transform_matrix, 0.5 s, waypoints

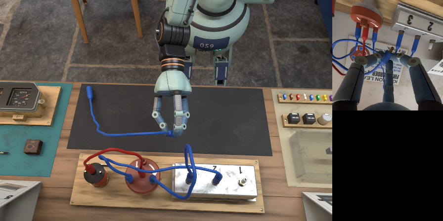R 549 -149 165, 91 3 -40, 8 97 25, 14, tips 0 -16 149, 9 10 147, -10 11 149. Base. Camera 811 -148 772, -46 -3 -89, -4 100 -1
matrix: -0.396 0.076 0.915 0.549 0.257 0.966 0.032 -0.149 -0.881 0.248 -0.402 0.165; gripper: 0.014; thumb: 0.000 -0.016 0.149; index: 0.009 0.010 0.147; middle: -0.010 0.011 0.149
base: 0.000 0.000 0.000

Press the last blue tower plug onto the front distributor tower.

matrix: -0.219 -0.166 0.961 0.600 -0.036 0.986 0.163 -0.225 -0.975 0.001 -0.222 0.140; gripper: 0.001; thumb: 0.000 0.011 0.134; index: 0.008 -0.005 0.143; middle: -0.005 -0.007 0.143
